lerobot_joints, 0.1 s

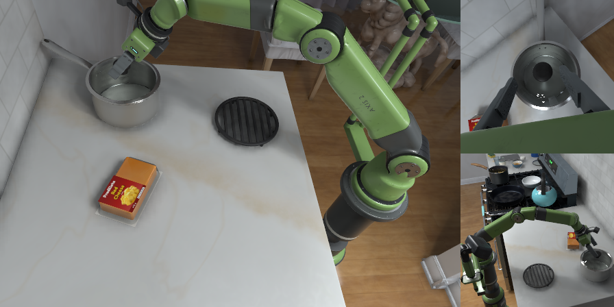R joints 23 48 49 -15 56 -16, 616 -261 1074, 52 -22 -83, -38 -93 1, 82. Camera 495 386 1595, -16 -59 -79, -99 8 14
{"j1.pos": 23.0, "j2.pos": 48.5, "j3.pos": 49.4, "j4.pos": -14.7, "j5.pos": 55.7, "j6.pos": -15.9, "grip.pos": 79}

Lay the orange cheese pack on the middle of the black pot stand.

{"j1.pos": 20.6, "j2.pos": 45.1, "j3.pos": 52.8, "j4.pos": -15.5, "j5.pos": 59.3, "j6.pos": -23.1, "grip.pos": 100}
